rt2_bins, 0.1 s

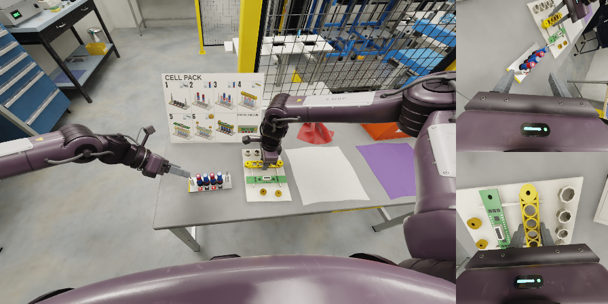R 502 -194 31, 0 0 -100, 100 -7 0, 31. L 444 123 120, 2 -72 -70, -65 -54 54, 73. Base. Head -6 53. Camera 130 -7 624, 60 -6 -80, -10 -100 0

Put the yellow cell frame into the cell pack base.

0 128 128 128 128 128 128 255 128 130 126 122 118 120 77 128 128 128 128 128
